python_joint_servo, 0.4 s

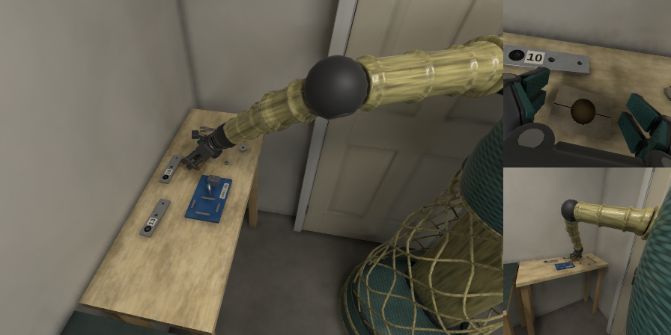R joints 98 -10 -42 87 157 -20 77, 883 -566 37, 56 -45 -69, -62 -78 0, 106. Torso joints 834. Base. Camera 849 262 819, -16 -66 -73, -97 24 -1
arm.servo_j([1.718, -0.171, -0.737, 1.515, 2.746, -0.355, 1.346])
arm.gripper.move(0.106)
torso.move(0.834)
base.move(0.000, 0.000, 0.000)

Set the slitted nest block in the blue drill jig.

arm.servo_j([1.719, -0.169, -0.737, 1.515, 2.744, -0.356, 1.345])
arm.gripper.move(0.068)
